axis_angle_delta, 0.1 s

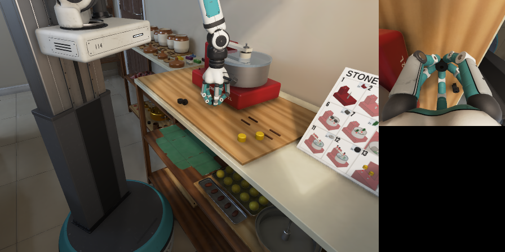R 409 289 910, 0 0 -100, -98 -21 0, 22, tips 0 -19 146, 17 -6 146, 11 15 146, -11 15 146, -18 -6 146. Base. Camera 755 -560 1347, -41 75 -53, 88 48 0

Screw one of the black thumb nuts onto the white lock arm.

position: 0.0 0.1 1.1; rotation: 0.38 0.16 0.91 1.1; gripper: 0.7; thumb: 0.0 1.5 -0.8; index: -2.0 0.8 -1.3; middle: -1.3 -1.7 -1.2; ring: 1.4 -1.8 -1.3; little: 2.1 0.5 -1.3
base: 0.0 0.0 0.0
